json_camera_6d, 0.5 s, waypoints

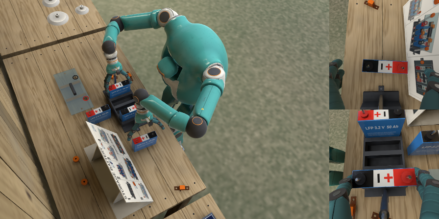R -262 -135 1694, 13 82 56, -87 37 -34, 125, tips 0 -73 145, 12 69 146, -12 69 146. L -95 123 1519, 6 79 61, -89 32 -33, 126, tips 0 93 134, 12 -92 135, -12 -91 135. Base. Camera 1493, 11 -52 -84
{"right": {"position": [-0.262, -0.135, 1.694], "rotation": [0.485, 0.444, -0.753, -0.865, 0.368, -0.341], "gripper": 0.125, "thumb": [0.000, -0.073, 0.145], "index": [0.012, 0.069, 0.146], "middle": [-0.012, 0.069, 0.146]}, "left": {"position": [-0.095, 0.123, 1.519], "rotation": [0.452, 0.524, -0.722, -0.890, 0.318, -0.327], "gripper": 0.126, "thumb": [0.000, 0.093, 0.134], "index": [0.012, -0.092, 0.135], "middle": [-0.012, -0.091, 0.135]}, "base": [0.000, 0.000, 0.000]}

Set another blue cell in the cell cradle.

{"right": {"position": [-0.263, -0.132, 1.700], "rotation": [0.485, 0.445, -0.753, -0.866, 0.367, -0.340], "gripper": 0.110, "thumb": [0.000, -0.043, 0.151], "index": [0.012, 0.041, 0.150], "middle": [-0.012, 0.042, 0.150]}, "left": {"position": [-0.094, 0.123, 1.519], "rotation": [0.452, 0.524, -0.721, -0.890, 0.318, -0.327], "gripper": 0.126, "thumb": [0.000, 0.092, 0.134], "index": [0.012, -0.092, 0.135], "middle": [-0.012, -0.092, 0.135]}, "base": [0.000, 0.000, 0.000]}
